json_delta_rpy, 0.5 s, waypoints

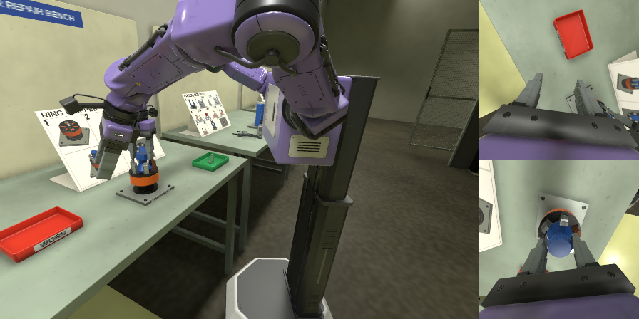R 559 24 142, 0 0 -100, -100 8 0, 47. L 556 255 206, 41 1 -91, 47 -86 21, 60. Base. Camera 266 741 432, -5 -93 -38, -100 3 6

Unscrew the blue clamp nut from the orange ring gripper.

{"right": {"position": {"x": -0.3, "y": 0.6, "z": 0.6}, "rotation": {"roll": 0.0, "pitch": -0.1, "yaw": -8.1}, "grip": 0.08}, "left": {"position": {"x": 0.0, "y": 0.1, "z": -0.1}}}
